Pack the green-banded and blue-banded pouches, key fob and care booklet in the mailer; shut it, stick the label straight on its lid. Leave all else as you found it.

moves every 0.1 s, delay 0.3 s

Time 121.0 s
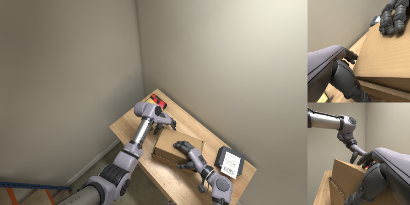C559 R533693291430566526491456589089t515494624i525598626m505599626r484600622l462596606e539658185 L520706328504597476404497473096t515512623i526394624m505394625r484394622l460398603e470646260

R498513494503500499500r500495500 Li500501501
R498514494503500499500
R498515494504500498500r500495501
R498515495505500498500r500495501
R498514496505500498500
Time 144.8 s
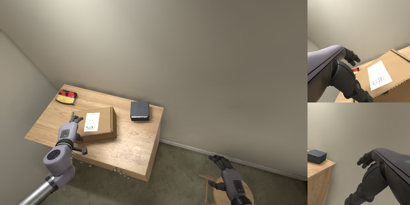C559 R561672271470584545515458589088t515496625i525598625m505599626r485598622l462593608e540648155 L406677319491590543516544412089t515505625i525401625m505401625r489460566l473462559e374625208

L499500500
hold
hold
L500500500
hold
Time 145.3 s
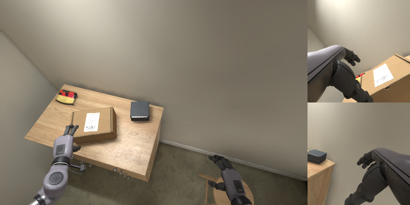C559 R561672272470584545515458589088t515496625i525598625m505599626r485598622l462593608e540648155 L406675309489581557515558420089t515506625i525401625m505401625r489460566l473462559e371619201

hold
hold
hold
hold
hold
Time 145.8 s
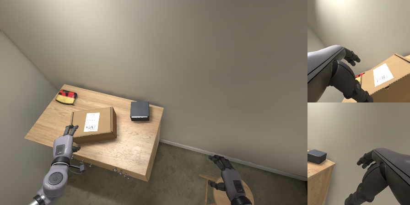C559 R561672272470584545515458589088t515496625i525598625m505599626r485598622l462593608e540648155 L406675309489582557515558420089t515506625i525401625m505401625r489460566l473462559e371619201

hold
hold
hold
